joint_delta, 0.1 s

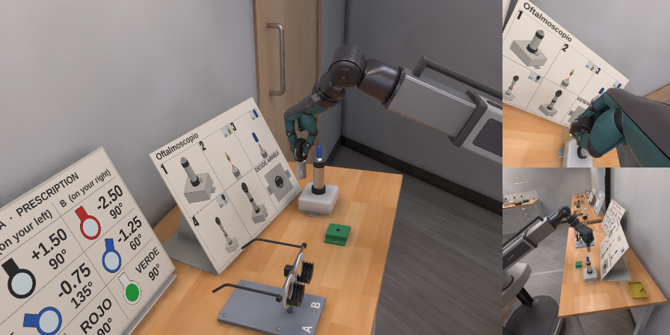R joints -29 115 133 -21 -84 33, 649 266 216, 0 0 -100, 99 -14 0, 14, tips 15 32 122, 24 61 123, 6 61 123, -8 29 64, -17 31 56. Torso joints 510. Base. Camera 125 1097 646, 57 -70 -44, -79 -61 -5

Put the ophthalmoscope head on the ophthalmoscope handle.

R552528494574510374486t504524490i498490497m500489496r500500500l501500501 B500500500
